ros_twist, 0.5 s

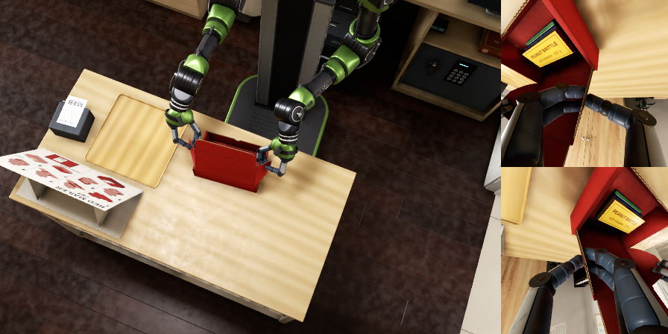R 480 -191 945, 42 43 -80, -62 78 9, 0, tips 0 -9 145, 12 5 146, -12 8 147. L 474 70 931, 45 -39 -80, 55 83 -10, 0, tips 0 8 127, 12 -6 129, -12 -9 130. Base. Camera 1019 182 2548, -31 -9 -95, -32 95 1

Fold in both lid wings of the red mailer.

right_twist: {linear: {x: -0.033, y: 0.035, z: -0.020}, angular: {x: 0.38, y: -0.18, z: -0.65}}
right_gripper: {position: 0.000}
right_thumb: {thumb_x: 0.000, thumb_y: 0.000, thumb_z: 0.000}
right_index: {index_x: 0.000, index_y: 0.000, index_z: 0.000}
right_middle: {middle_x: 0.000, middle_y: 0.000, middle_z: 0.000}
left_twist: {linear: {x: -0.024, y: -0.037, z: -0.016}, angular: {x: -0.36, y: -0.22, z: 0.65}}
left_gripper: {position: 0.000}
left_thumb: {thumb_x: 0.000, thumb_y: 0.002, thumb_z: 0.003}
left_index: {index_x: 0.000, index_y: 0.000, index_z: 0.000}
left_middle: {middle_x: 0.000, middle_y: 0.000, middle_z: 0.000}
cmd_vel: {linear: {x: 0.000, y: 0.000}, angular: {z: 0.000}}
